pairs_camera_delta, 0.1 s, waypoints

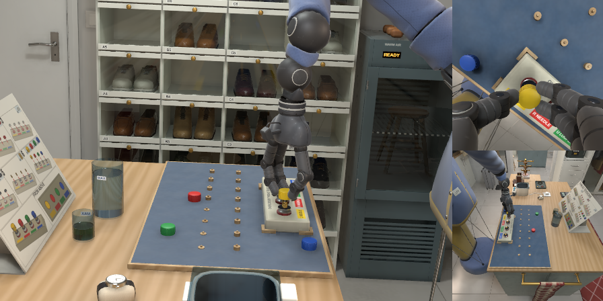R 138 87 1495, -4 96 29, -59 -26 76, 21, tips 0 -22 176, 15 21 178, -15 22 178. Camera 610, 4 -96 -29

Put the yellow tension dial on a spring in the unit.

position x=+0 y=+4 z=+1 rotation rx=+0.0 ry=+0.0 rz=+0.1 grip=-14 thumb thumb_x=+0 thumb_y=+18 thumb_z=-7 index index_x=+0 index_y=-14 index_z=-5 middle middle_x=+0 middle_y=-16 middle_z=-6
